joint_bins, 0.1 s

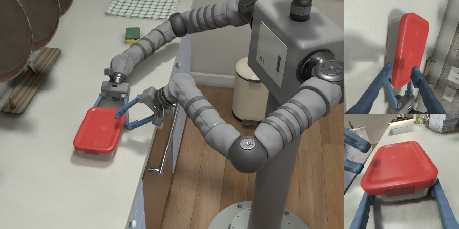R joints 48 47 -58 89 -74 37 -67, 654 -122 23, 46 82 -35, 87 -49 0, 124. L joints 80 27 -87 112 -164 77 -47, 605 -40 90, 67 -38 -64, 55 -32 77, 44. Camera 863 1173 1171, -25 -72 -65, -94 33 -1

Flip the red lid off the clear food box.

128 128 128 128 128 128 128 206 129 128 126 128 128 126 130 91
